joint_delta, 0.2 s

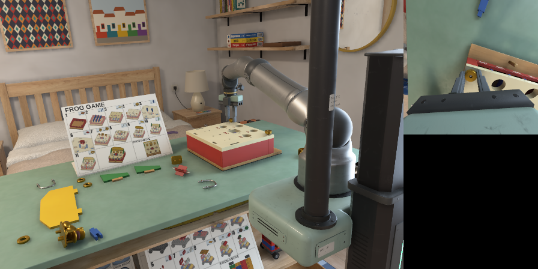R joints 6 67 -20 36 19 80 48, 744 -148 115, -1 1 -100, -91 -41 0, 26. Torso joints 505. Base. Camera -510 645 502, 86 -43 -29, -46 -88 -7

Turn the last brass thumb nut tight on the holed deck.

R493496482512515489623489 B500500500
